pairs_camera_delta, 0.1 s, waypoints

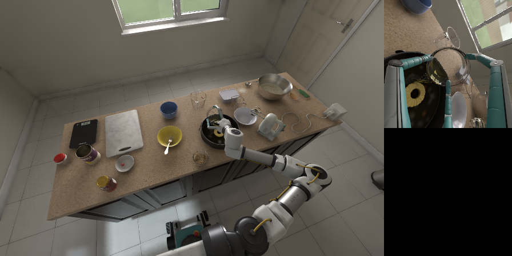R 147 -86 987, -20 -47 86, 79 -59 -14, 95, tips 0 -53 199, 47 27 199, -46 28 199. Base. Head -15 55. Camera 1820, 0 -57 -82

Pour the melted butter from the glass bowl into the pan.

position x=+2 y=+7 z=-7 rotation rx=+11.9 ry=-2.2 rz=+1.4 grip=-15 thumb thumb_x=+0 thumb_y=+19 thumb_z=-2 index index_x=-27 index_y=-15 index_z=-4 middle middle_x=+28 middle_y=-13 middle_z=-4 | head pan=-0.3 tilt=+0.0
